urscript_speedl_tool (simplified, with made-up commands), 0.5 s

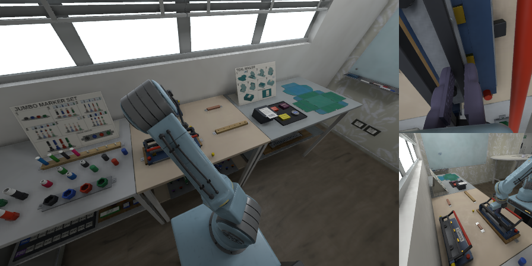R -160 566 500, 3 100 -6, 39 -7 -92, 13. Head -23 46. Camera 669, 0 72 70, 100 0 0

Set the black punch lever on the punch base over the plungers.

speedl(in_tool([-0.002, -0.008, 0.017, 0.02, 0.01, 0.00]), a=5)
rq_move(228)
set_head([0.00, 0.00])
